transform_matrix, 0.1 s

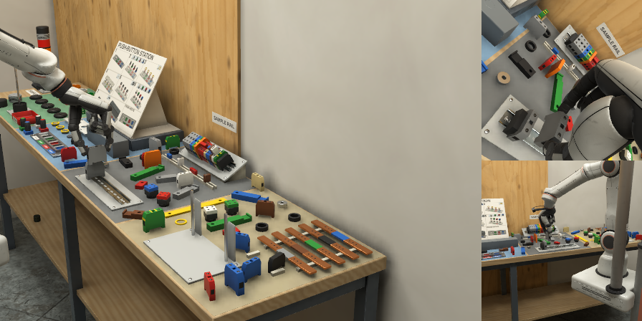R 576 -22 893, -9 -20 -97, 93 -37 -1, 30, tips 22 31 176, 22 102 178, 9 64 89, -14 61 80, -31 59 72. Base. Camera -709 -1437 1532, 77 53 -34, 57 -82 0
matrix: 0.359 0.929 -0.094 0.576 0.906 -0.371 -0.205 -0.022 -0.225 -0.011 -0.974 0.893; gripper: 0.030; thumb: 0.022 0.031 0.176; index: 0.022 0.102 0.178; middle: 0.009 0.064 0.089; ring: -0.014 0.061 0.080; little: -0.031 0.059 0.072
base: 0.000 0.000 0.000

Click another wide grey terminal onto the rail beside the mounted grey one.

matrix: 0.365 0.927 -0.087 0.577 0.907 -0.375 -0.191 -0.019 -0.210 -0.009 -0.978 0.862; gripper: 0.015; thumb: 0.023 0.058 0.170; index: 0.025 0.076 0.172; middle: 0.009 0.063 0.089; ring: -0.015 0.061 0.080; little: -0.030 0.059 0.072
